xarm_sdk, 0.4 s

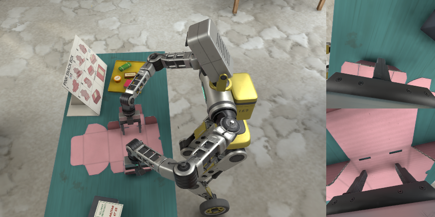R 478 -33 17, -2 31 -95, -100 -7 0, 80. L 452 249 68, 0 8 -100, 100 6 0, 0. Base. Camera 385 942 1422, -5 -62 -78, -100 10 -1
right.set_servo_cartesian([477.6, -32.7, 17.1, -179.9, 18.3, -85.9])
right.set_gripper_position(617)
left.set_servo_cartesian([451.8, 249.2, 68.4, 179.7, -4.8, 93.5])
left.set_gripper_position(0)
base.move(0.0, 0.0, 0.0)

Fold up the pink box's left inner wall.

right.set_servo_cartesian([476.8, -31.8, 3.2, -179.9, 18.2, -86.0])
left.set_servo_cartesian([456.3, 190.0, 59.6, 179.9, -4.4, 93.4])
base.move(0.0, 0.2, 0.0)
